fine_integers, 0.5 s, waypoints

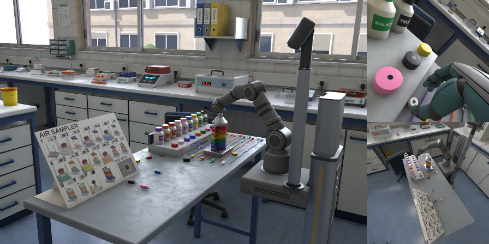R 506 -269 50, 15 1 -99, 3 -100 0, 38, tips 13 14 104, 17 64 106, 4 65 105. Base. Camera -364 1621 606, 50 -84 -24, -86 -51 1
50640,-26858,4996,-31250,-462,-2397,3796,1278,1384,10440,1734,6418,10569,367,6462,10530,0,0,0

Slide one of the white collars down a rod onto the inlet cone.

50696,-26929,1370,-31250,-462,-2400,3246,1270,1607,10438,1736,6253,10566,367,6169,10518,1,-21,0
